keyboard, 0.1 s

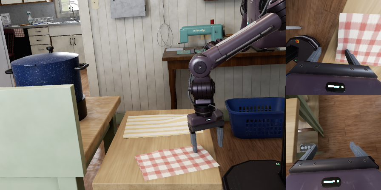R 226 430 1570, -56 83 6, 11 0 99, 110. L 184 486 945, 6 100 2, -98 7 -19, 80. Camera 1224, -2 29 96, 100 8 0

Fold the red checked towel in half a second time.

L> d9 f1 s6 e3 j2 x1
